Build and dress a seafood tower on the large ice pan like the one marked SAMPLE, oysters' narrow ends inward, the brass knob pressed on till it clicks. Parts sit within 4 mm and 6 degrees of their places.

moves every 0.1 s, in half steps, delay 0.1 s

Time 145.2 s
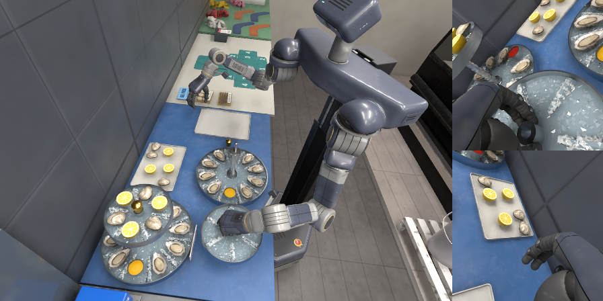C547 R483678495500600500422500438058t515510624i524583625m506583625r490540566l479539560e565665535 L522692338500600500590500456020t515472624i524438625m506436625r490460557l479460552e598686350

L506442589500550500500e468480465
L506446589502550500500r500498499l500499499e473470452
L506450589502550500500e474460438
L508458581502546500500e474456440
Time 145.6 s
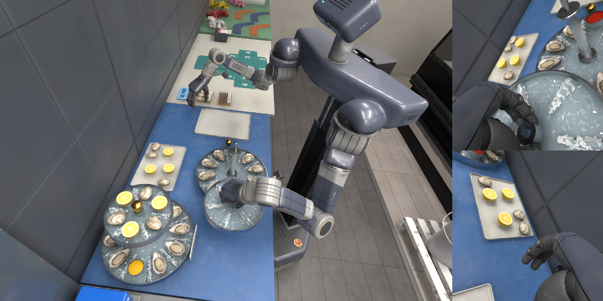C547 R483678495500600500422500438058t515510624i524583625m506583625r490540566l479539560e565665535 L523679360500600499563500422020t515472624i524438625m506436625r490458556l478458551e592682342

L506466569502538500500e472456449
L505476548502526500500e479466465
L504486529502516500500e486478479
L503492513502508500500
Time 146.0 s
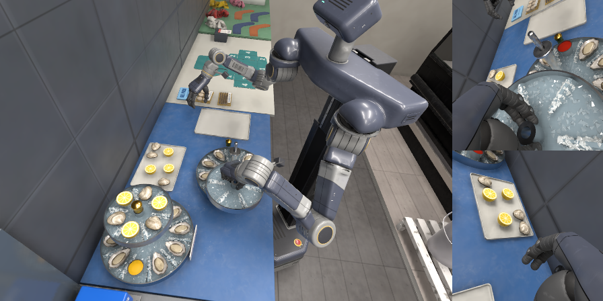C547 R483678495500600500422500438058t515510624i524583625m506583625r490540566l479539560e565665535 L524673373500600499542499409020t514472624i524438625m506436625r490457556l478458551e586673331

hold
hold
hold
hold
